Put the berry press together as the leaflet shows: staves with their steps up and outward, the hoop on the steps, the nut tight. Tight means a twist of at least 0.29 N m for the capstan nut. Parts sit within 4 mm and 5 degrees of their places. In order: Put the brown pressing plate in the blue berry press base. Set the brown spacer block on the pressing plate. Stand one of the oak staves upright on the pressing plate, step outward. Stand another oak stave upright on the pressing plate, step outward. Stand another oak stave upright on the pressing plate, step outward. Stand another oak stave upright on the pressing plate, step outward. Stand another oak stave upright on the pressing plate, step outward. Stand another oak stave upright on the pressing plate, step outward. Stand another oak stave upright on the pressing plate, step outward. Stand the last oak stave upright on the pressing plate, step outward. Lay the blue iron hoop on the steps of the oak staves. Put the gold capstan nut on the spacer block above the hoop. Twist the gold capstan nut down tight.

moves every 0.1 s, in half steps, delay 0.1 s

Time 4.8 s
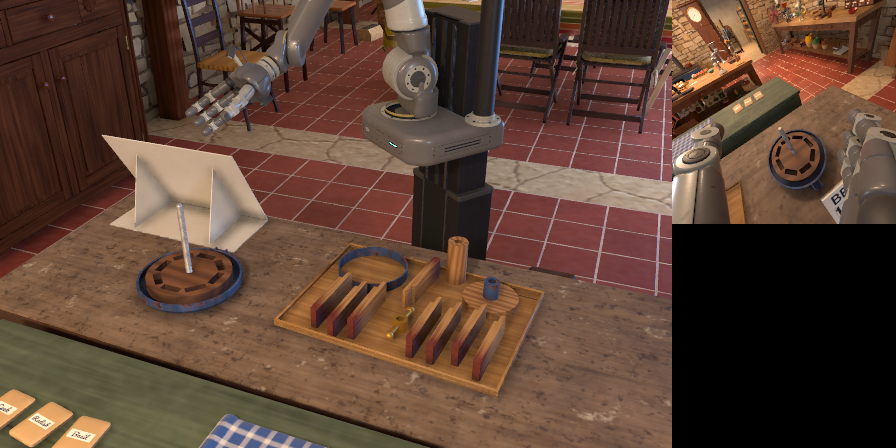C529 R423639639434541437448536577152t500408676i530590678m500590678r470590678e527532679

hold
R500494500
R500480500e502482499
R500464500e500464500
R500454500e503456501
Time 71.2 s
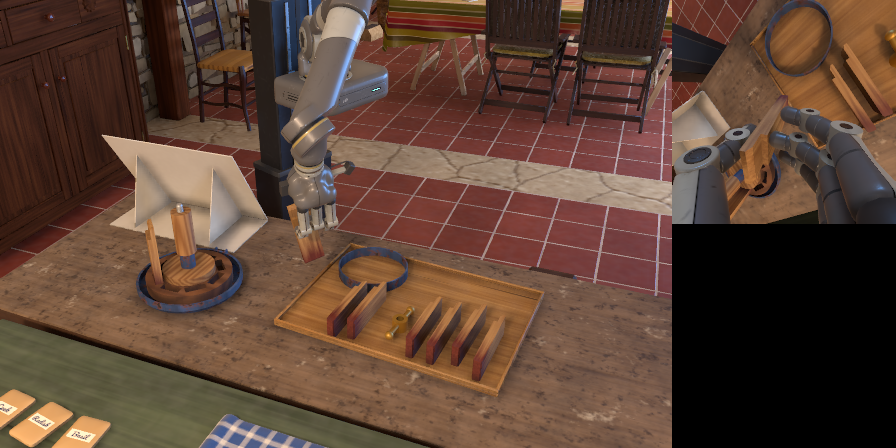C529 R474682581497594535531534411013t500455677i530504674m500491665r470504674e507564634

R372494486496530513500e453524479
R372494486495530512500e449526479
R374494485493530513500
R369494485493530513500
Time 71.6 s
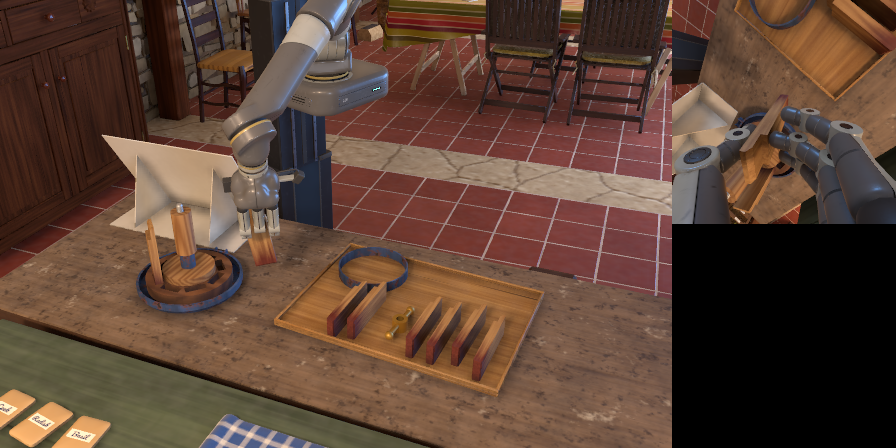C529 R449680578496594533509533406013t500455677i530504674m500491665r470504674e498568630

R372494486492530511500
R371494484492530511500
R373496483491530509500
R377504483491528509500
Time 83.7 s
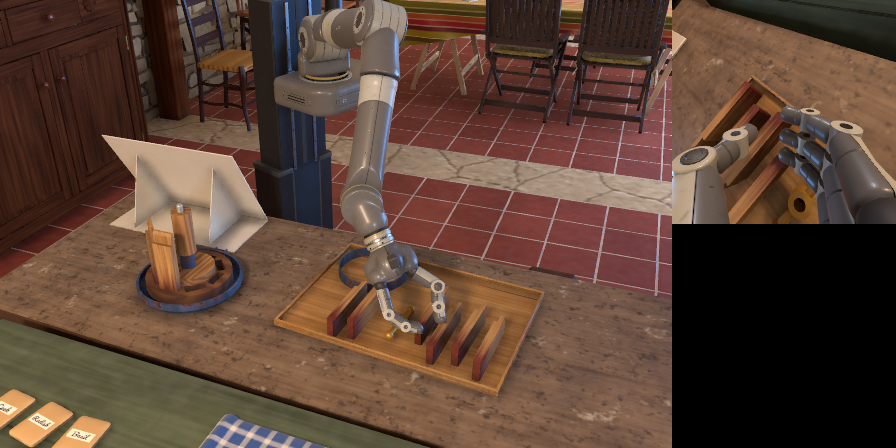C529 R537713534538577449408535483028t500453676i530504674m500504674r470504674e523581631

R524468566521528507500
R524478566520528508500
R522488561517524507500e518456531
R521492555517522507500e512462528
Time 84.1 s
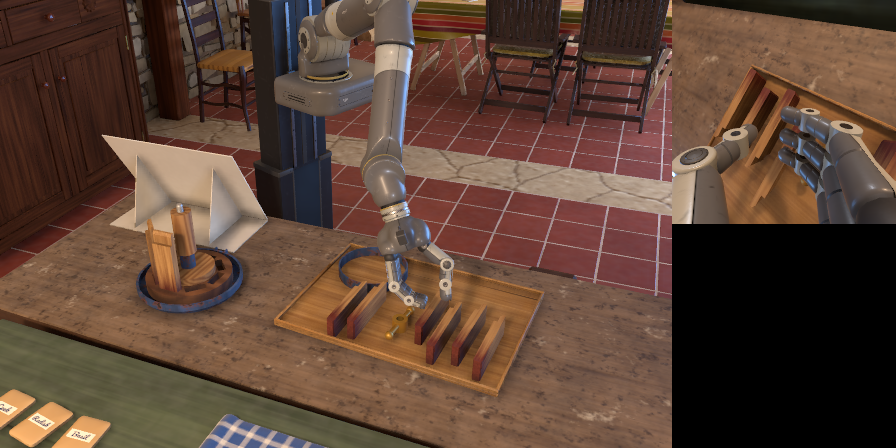C529 R540707546527584453405532503028t500453676i530504674m500504674r470504674e529570638

R518492554517524507500e533474535
R520500557515524508500e571492547
R522504561515526508500e594508558
R520512557513526509500e592518559
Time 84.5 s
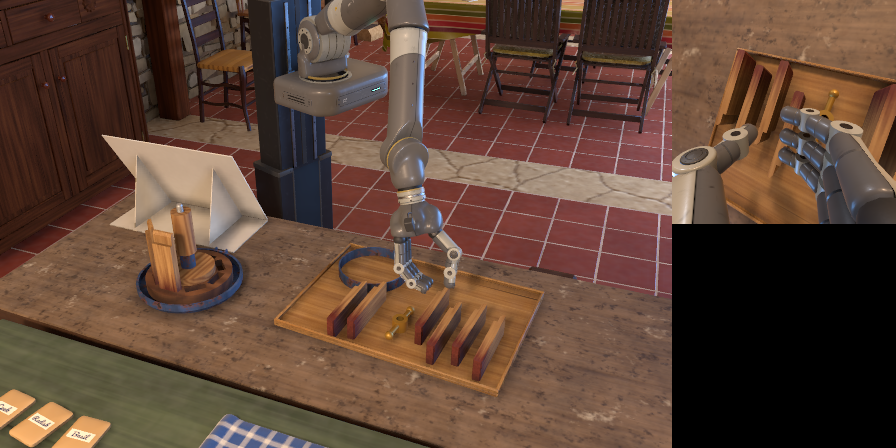C529 R545706560513591460407525526028t500453676i530504674m500504674r470504674e542565649

R515520548511522508500e575526547
R510528538510516506500e559532533
R506534521507510505500e536532513
R504530507e515526499
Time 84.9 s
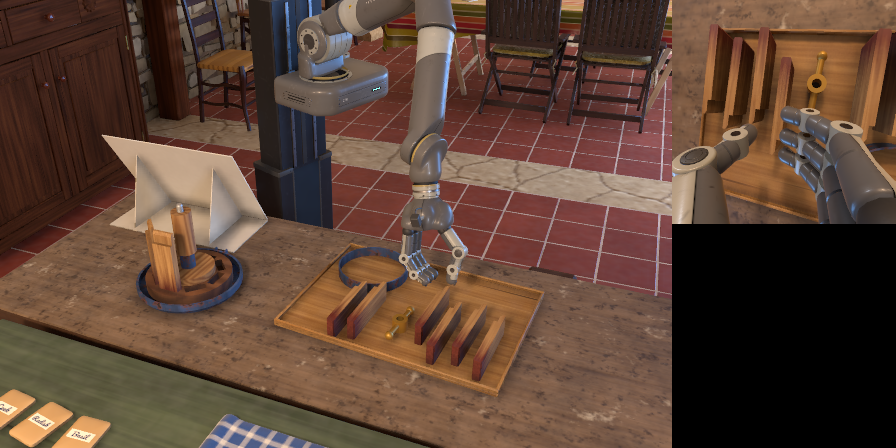C529 R547709569504594465410519540028t500453676i530504674m500504674r470504674e552569656

R499516503e505512497
hold
hold
hold
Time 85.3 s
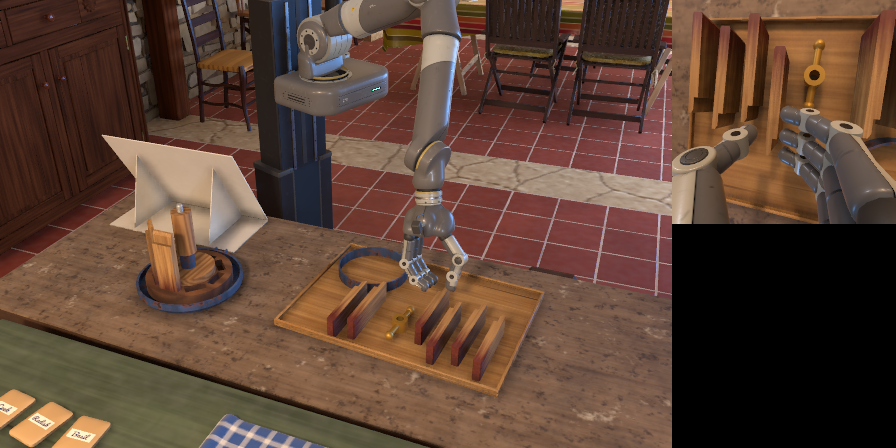C529 R548713570502594466411517542028t500453676i530504674m500504674r470504674e554572656

R502508499
R502516499
R501522497
R501526497
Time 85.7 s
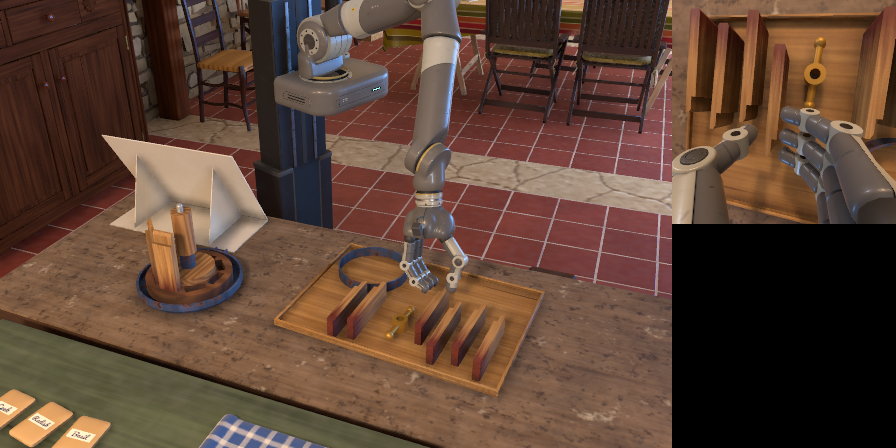C529 R548715570502594466411517542028t500453676i530504674m500504674r470504674e554574655

R500530500
R498530501
R498526501
R496524502
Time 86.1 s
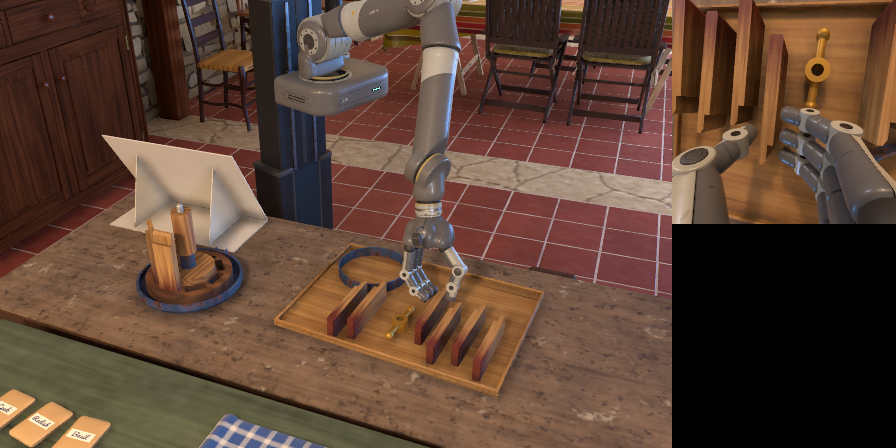C529 R548722570502594466411517542028t500453676i530504674m500504674r470504674e554578652

R496518502
R496512502
R499506503
hold
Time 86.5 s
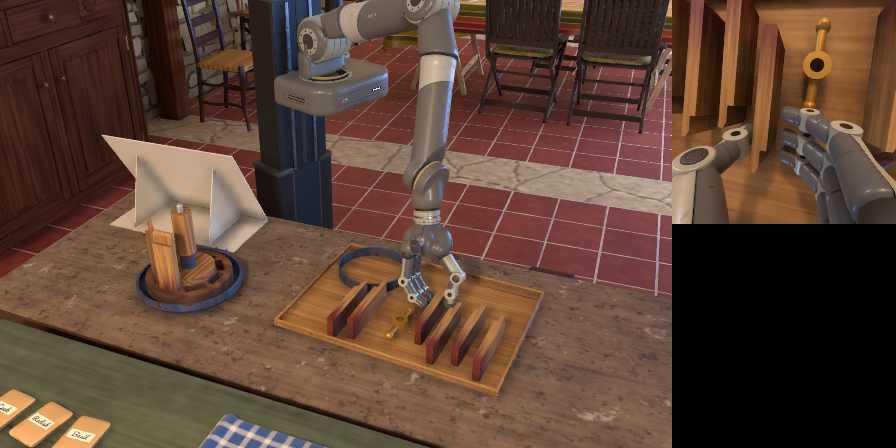C529 R547726570502594466411517542028t500453676i530504674m500504674r470504674e552580649

hold
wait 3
R499498498
hold
hold
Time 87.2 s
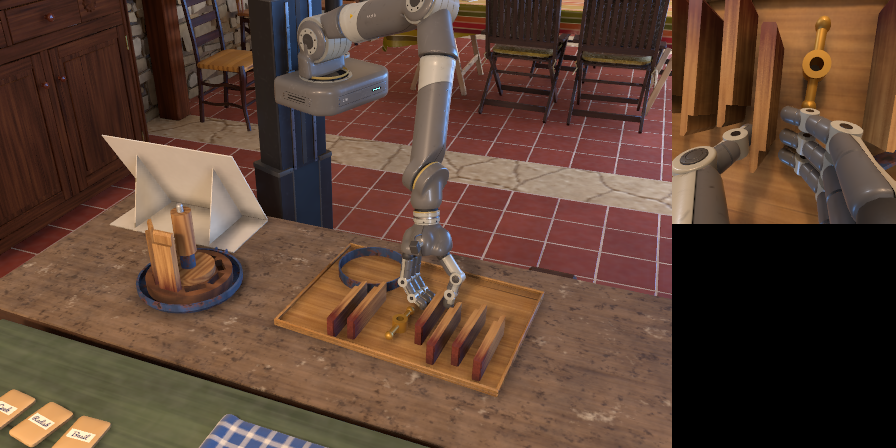C529 R547726570502594466411517542028t500453676i530504674m500504674r470504674e552580649

hold
Rt500506500m500489494
hold
Rt500506500m500489494
Rm500489493
Rt500505500m500489493
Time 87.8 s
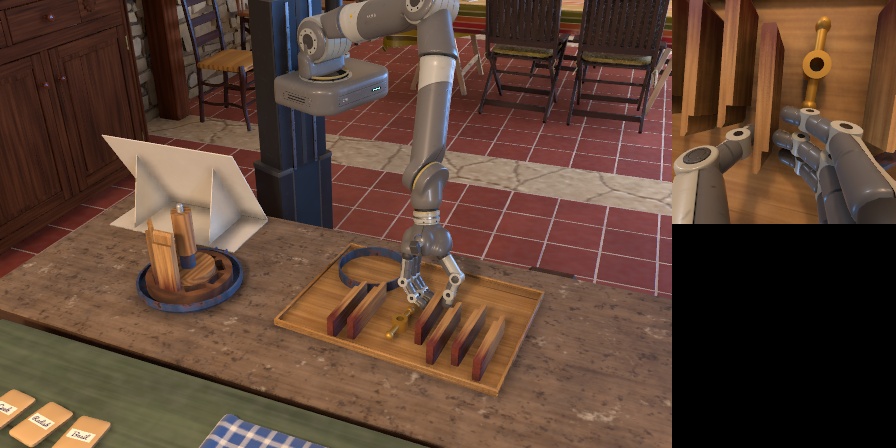C529 R547726570502594466411517542015t500457676i530504674m500495669r470504674e552580649

Rt500507499m500490493
Rt500510498
Rt500512497
Rt500514496
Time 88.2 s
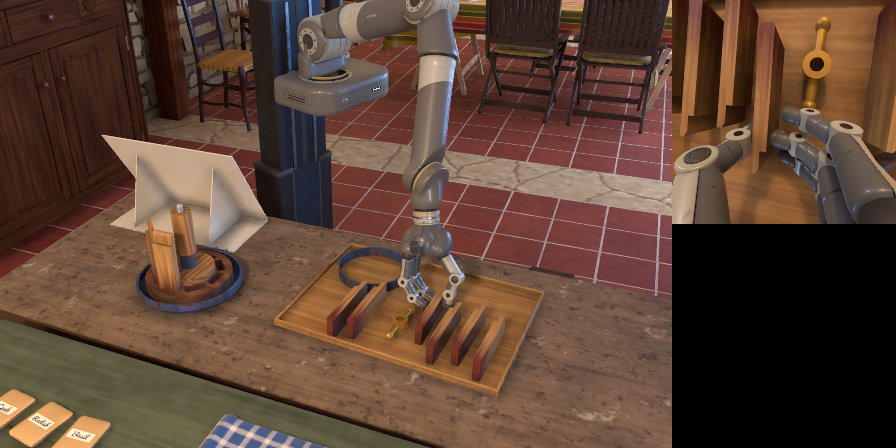C529 R547726570502594466411517542012t500457676i530504674m500492667r470504674e552580649

Rt500516496
hold
hold
R499488498t500500501m500494496
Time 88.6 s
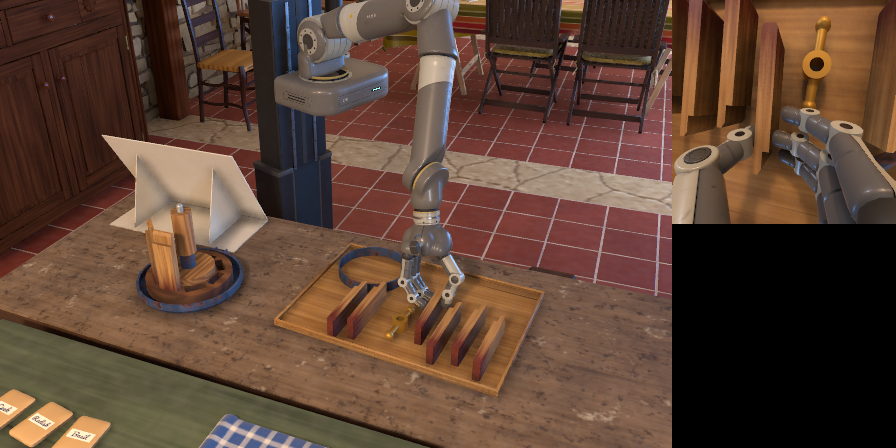C529 R547726570502594466411517542012t500459675i530504674m500494668r470504674e552580649

R498476496
R498464496
R496458496t500502499m500495497
R494452492t500503499m500496498
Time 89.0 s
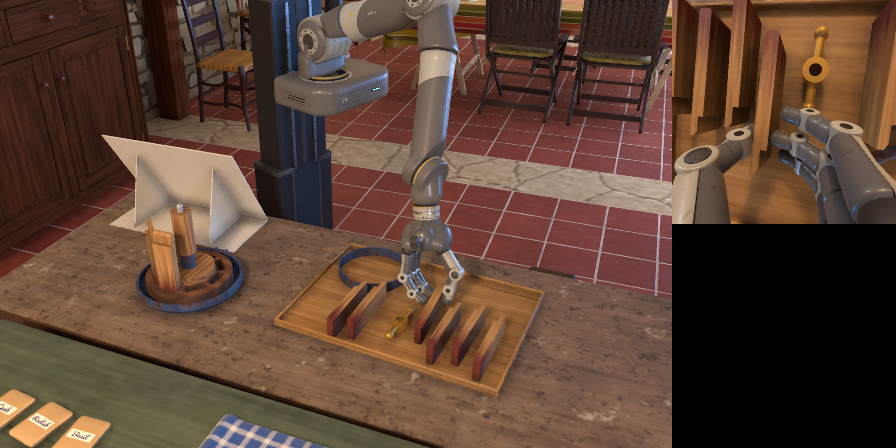C529 R547720570502594466411517542013t500457677i530504674m500493667r470504674e552575652

R491446487
R491442482502500499500
R489438479
R486432476504500498500
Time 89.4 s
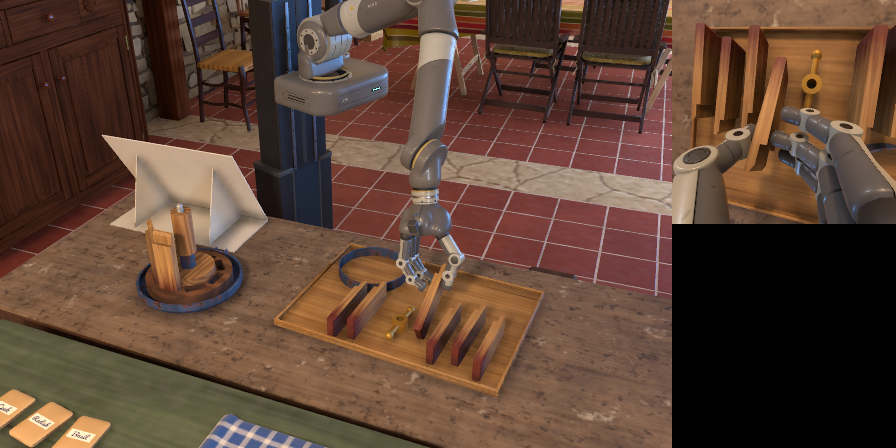C529 R545710567503594467411518542013t500456676i530504674m500493667r470504674e553571655

R487424475
R487424478
R488428481503500501500
R489438483
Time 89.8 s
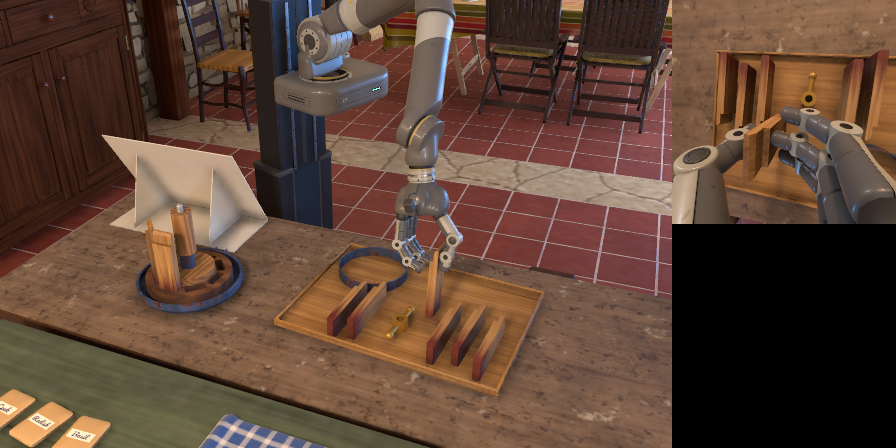C529 R542692562504595468411518542013t500456676i530504674m500493667r470504674e551563659

R493450486502500499500
R496474493
hold
hold
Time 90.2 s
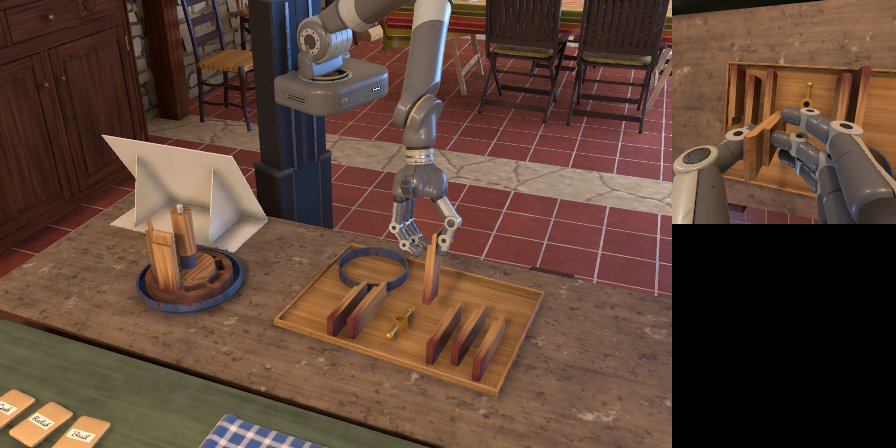C529 R541683560504595470411517543013t500456676i530504674m500493667r470504674e550561660

hold
R500498500
R487498500500492500500t500502500
R460498500503480501500m500495497
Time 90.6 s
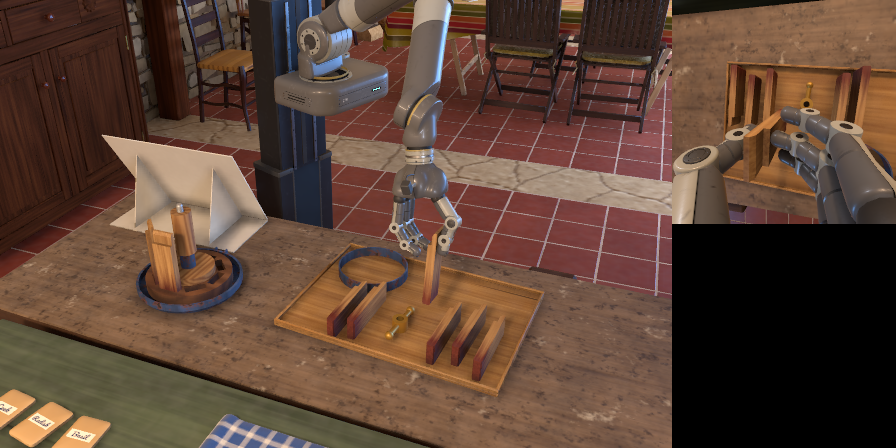C529 R541684559504595469411517543013t500456676i530504674m500493667r470504674e550561660

R430498499504466503500t500501500
R410496498504452503500
R397496500505444502500
R389496502507440501500
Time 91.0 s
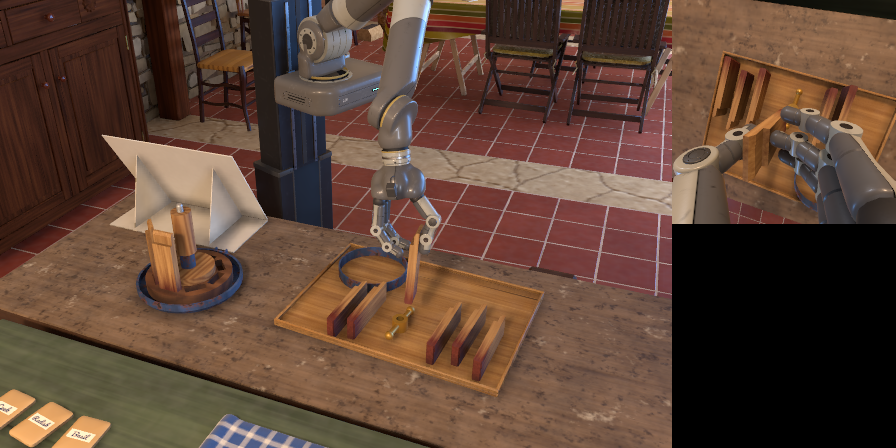C529 R528683559508596473403514520014t500456676i530504674m500492667r470504674e537555653

R386496501507436501500
R386496501505436502500
R387498503505436502500
R390498504505436502500
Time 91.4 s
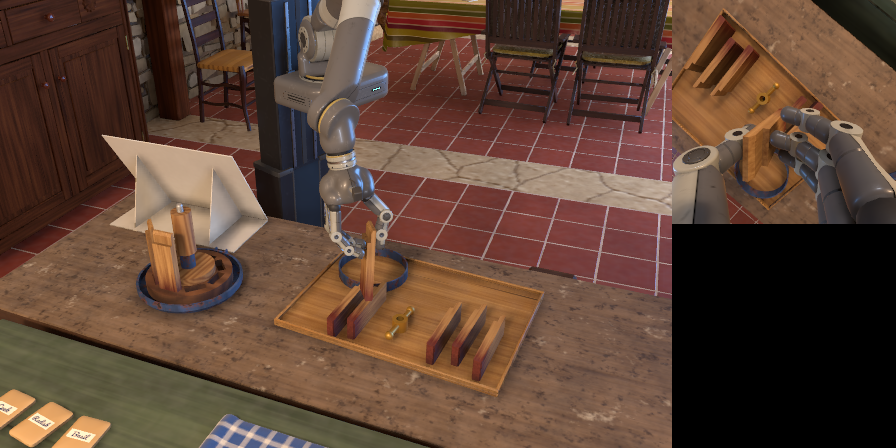C529 R500683559517597485406512468014t500455676i530504674m500492667r470504674e509553641

R393498505505436502500
R394498506504436500500
R394498508504436500500
R394500511504436500500
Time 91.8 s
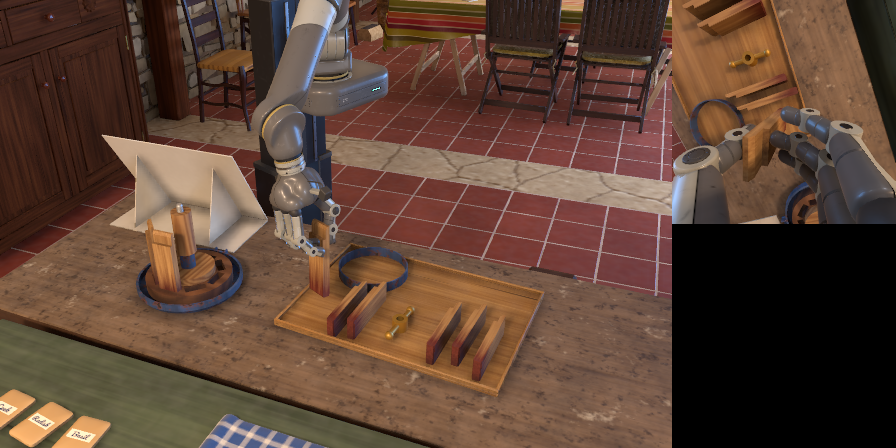C529 R476683561520598498432513428014t500455676i530504674m500492667r470504674e491558635

R394500513504436500500
R395500514504436500500
R396498516503436501500
R397498518503436501500
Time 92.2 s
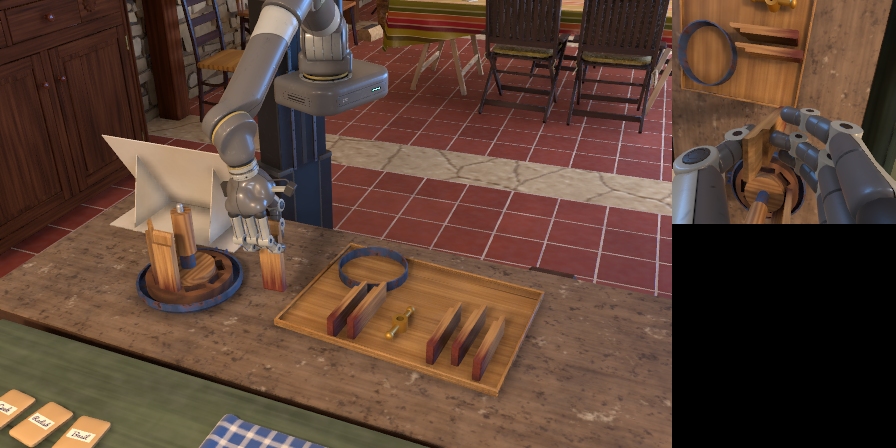C529 R453683564518598511475515404014t500455676i530504674m500492667r470504674e475565632

R399500522504436500500
R400502523503440501500
R411508529502450499500
R428512536502460499500
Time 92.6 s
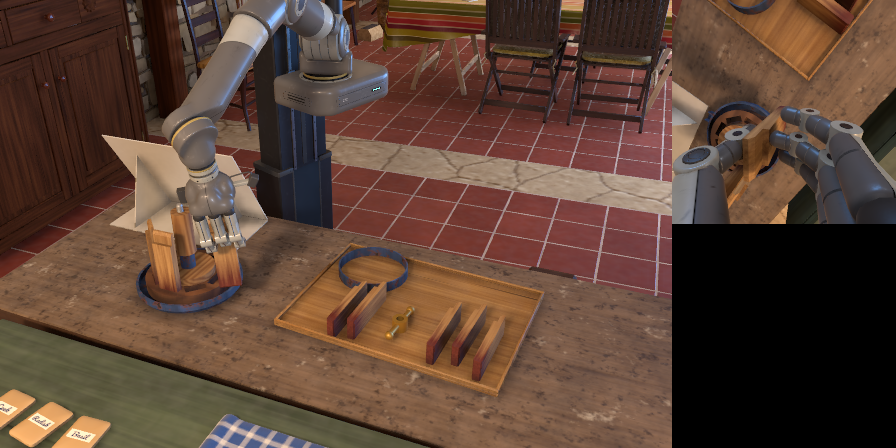C529 R430683568510598520521517404014t500455676i530504674m500492667r470504674e464571632

R446520540503472501500
R463522543501486502500
R478524540
R486520534500498500500
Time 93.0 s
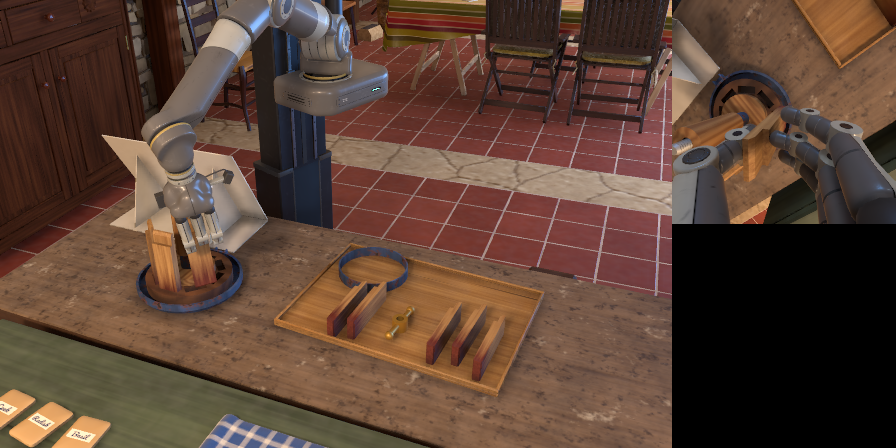C529 R420687576507597522537518409014t500455676i530504674m500492667r470504674e460570633

R490516525
R493512517
R496506511
hold
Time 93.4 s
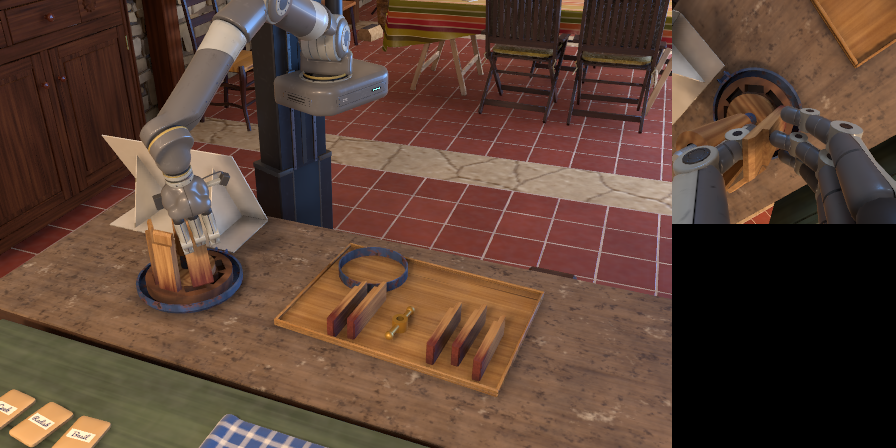C529 R417691582507597522538518409014t500455676i530504674m500492667r470504674e458569635

hold
hold
Rt500505499m500498496
Rt500509499m500493495
